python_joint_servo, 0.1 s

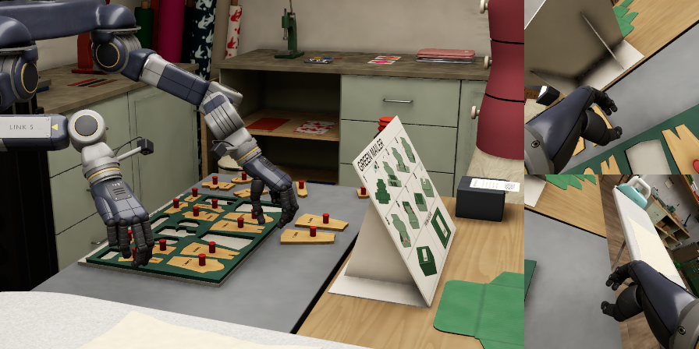R joints 81 78 -97 111 42 -71 67, 462 -379 112, 0 0 -100, 87 -50 0, 30, tips 15 24 124, 24 69 125, 6 69 125, -10 40 66, -22 39 60. L joints 5 66 -78 69 30 -75 66, 595 -30 75, 0 0 -100, -100 -2 0, 30, tips 15 -24 125, 24 -69 126, 7 -70 125, -10 -41 66, -21 -39 59. Torso joints 549. Base. Camera 1099 -1389 612, -35 89 -29, 93 36 -1
right.servo_j([1.419, 1.355, -1.696, 1.933, 0.736, -1.237, 1.168])
right.gripper.move(0.030)
right.move_thumb(0.015, 0.024, 0.124)
right.move_index(0.024, 0.069, 0.125)
right.move_middle(0.006, 0.069, 0.125)
right.move_ring(-0.010, 0.040, 0.066)
right.move_little(-0.022, 0.039, 0.060)
left.servo_j([0.092, 1.155, -1.362, 1.209, 0.530, -1.313, 1.151])
left.gripper.move(0.030)
left.move_thumb(0.015, -0.024, 0.125)
left.move_index(0.024, -0.069, 0.126)
left.move_middle(0.007, -0.070, 0.125)
left.move_ring(-0.010, -0.041, 0.066)
left.move_little(-0.021, -0.039, 0.059)
torso.move(0.549)
base.move(0.000, 0.000, 0.000)

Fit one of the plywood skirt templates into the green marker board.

right.servo_j([1.419, 1.352, -1.699, 1.932, 0.733, -1.235, 1.168])
right.move_ring(-0.010, 0.040, 0.065)
right.move_little(-0.021, 0.039, 0.060)
left.servo_j([0.113, 1.164, -1.335, 1.116, 0.491, -1.365, 1.261])
left.move_thumb(0.015, -0.023, 0.125)
left.move_ring(-0.010, -0.041, 0.065)
left.move_little(-0.022, -0.039, 0.059)
torso.move(0.550)
